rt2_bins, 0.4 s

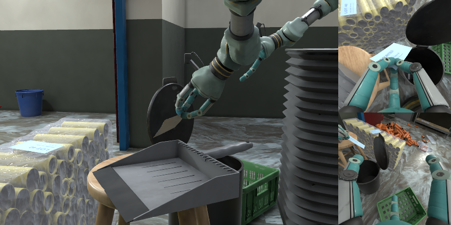R 408 -401 669, 84 35 -42, 25 -93 -27, 142, tips 0 -82 147, 71 41 147, -71 41 147. L 562 19 546, 62 -28 -74, -2 -94 34, 0, tips 0 6 147, 7 -2 148, -6 -6 147. Camera 447 928 722, 17 -97 -19, -99 -17 0

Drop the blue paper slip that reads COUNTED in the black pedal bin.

0 128 128 128 128 128 128 0 128 128 128 128 128 128 128 128 128 86 80 103 138 154 109 223 128 128 128 128 128 128 128 128 128
